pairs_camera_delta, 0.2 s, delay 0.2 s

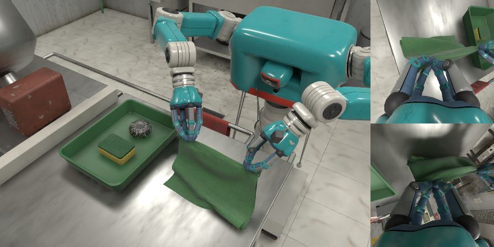R 10 32 806, 10 99 -3, 30 -6 -95, 1, tips 0 -8 124, 8 0 125, 0 6 127, -7 0 125. L 152 96 733, -66 67 35, -74 -52 -42, 0, tips 0 5 124, 9 0 124, 0 -9 124, -5 0 123. Camera 672, 0 -76 -65

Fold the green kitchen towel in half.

R: position x=+26 y=+6 z=+61 rotation rx=+7.4 ry=+3.1 rz=-3.6 grip=-1 thumb thumb_x=+0 thumb_y=+24 thumb_z=-17 index index_x=-35 index_y=+0 index_z=-30 middle middle_x=+0 middle_y=-39 middle_z=-32 ring ring_x=+35 ring_y=+0 ring_z=-29 | L: position x=+28 y=+8 z=+58 rotation rx=+7.5 ry=+3.1 rz=-3.9 grip=-1 thumb thumb_x=+0 thumb_y=-24 thumb_z=-18 index index_x=-32 index_y=+0 index_z=-26 middle middle_x=+0 middle_y=+32 middle_z=-27 ring ring_x=+30 ring_y=+0 ring_z=-26
